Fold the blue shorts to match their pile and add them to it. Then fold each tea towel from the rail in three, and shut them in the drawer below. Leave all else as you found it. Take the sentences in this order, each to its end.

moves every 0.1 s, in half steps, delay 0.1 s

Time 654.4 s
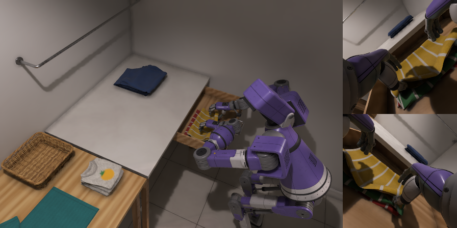C543 R591814583473595513409470528047t515516624i521578625m504578625r487579622e695764602 L573813546472595513579531447049t515485624i521421625m504421625r487421622e558783469

R505496497499500496500t500493500i500506500m500507500r500507500 L504496499499500496500t500507500i500494500m500494500r500493500
R504496499t500498500i500502500m500502500r500502500 L504496499499500496500t500502500i500499500m500498500r500498500
R504496499498500498500t500493500i500507500m500506500r500506500 L505496497t500507500i500494500m500493500r500494500
R506496499498500498500t500498500i500502500m500501500r500502500 L504496499498500498500t500502500i500498500m500498500r500499500
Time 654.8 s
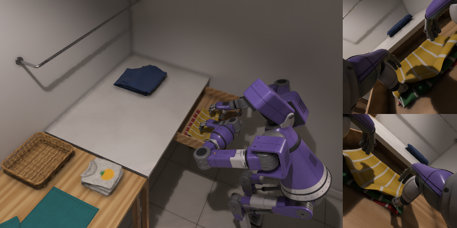C543 R592813583475596512408472528058t515510624i521583625m504584625r487584622e695763602 L574813545474596512580528447059t515490624i521416625m504416625r487415622e558783469

R504496499499500496500t500493500i500507500m500506500r500507500 L504496499498500498500t500507500i500493500m500494500r500494500
R504496499499500496500t500498500i500502500m500502500r500502500 L504496499499500496500t500502500i500498500m500498500r500498500
R505496497t500493500i500507500m500507500r500507500 L505496497499500496500t500507500i500493500m500493500r500493500
R505496497498500498500t500497500i500502500m500503500r500502500 L505496497498500498500t500502500i500498500m500497500r500497500
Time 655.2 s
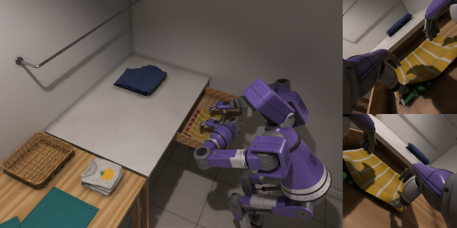C543 R593812582477597511407475528069t515505625i521589625m504589625r487590622e696762602 L575812545477597511580526446070t515496625i521411625m504411625r487410622e558783469

R505496497499500496500t500493500i500507500m500507500r500507499 L505496497498500498500t500507500i500493500m500493500r500493500
R504496499499500496500t500497500i500503500m500503500r500503499 L506496499499500496500t500503500i500497500m500497500r500497500
R505496497t500493500i500507500m500507500r500507500 L506496499t500507500i500493500m500493500r500493500
R504496499498500498500 L504496499498500498500
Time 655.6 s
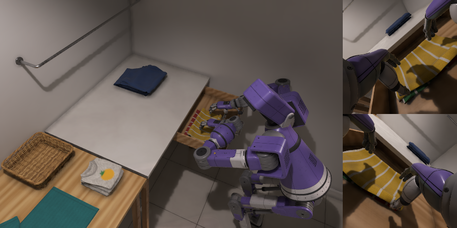C543 R594811582479597511407477529080t515499625i521595626m504594625r487595621e695762602 L576811544479597510581523446081t515501625i521405625m504405625r487405622e558783469

Rm500504500
hold
R500500500
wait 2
R500494500 L500494500
R498486500 L498486502
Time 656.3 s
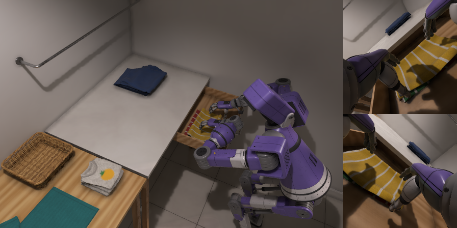C543 R595811582480597510407478529089t515495625i521599626m504599625r487599622e696761602 L577811544479597510581523446090t515506625i521401625m504401625r487400622e558783470

R496478501 L496478501e495484507
R493470503500500502500 L495472503e493480507
R491464505 L493466503e495480507
R489460504501500504500t500501500i500499500m500499500r500499500 L489462504502500502500t500501500e495480507
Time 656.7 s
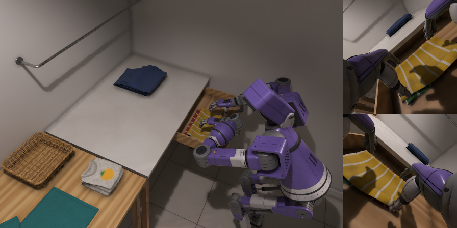C543 R594807582479597510407477529089t515495625i521599626m504599625r487599622e695760602 L576807545479597510581523446090t515506625i521401625m504401625r487400622e557780471

R485462506502504510500t500504501i500498501 L483462503502498502500e491480503
R481462507505506517500t500501500i500498500m500498500 L480464501i500499500m500499500r500499500
R476466508505506519500t500503500i500498500m500499500r500498500 L474466496502498500500
R472466510505506519500t500511501i500494500m500497500r500497500 L471468493m500499500
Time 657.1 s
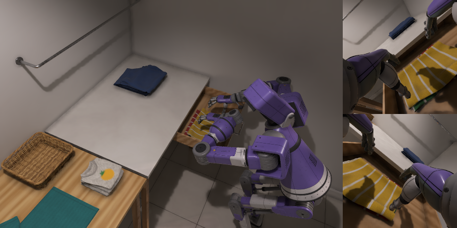C543 R590798583473595512409470530086t515497625i521597626m504598625r487599622e695759603 L573799545478597510581524447091t515507625i521400625m504400625r487400622e555776471

R470466511505506519500t500501500i500498500e485502504 L465468490504498501500
R468468513507506519500t500505500i500497500m500497500r500497500 L461468488t500501500i500499500m500499500r500499500
R468470513507506519500t500496499i500501499r500499500 L462472484502498500500
R470472511505508519500t500501500i500499500m500498500r500497500 L462474484502498500500m500499500r500499500
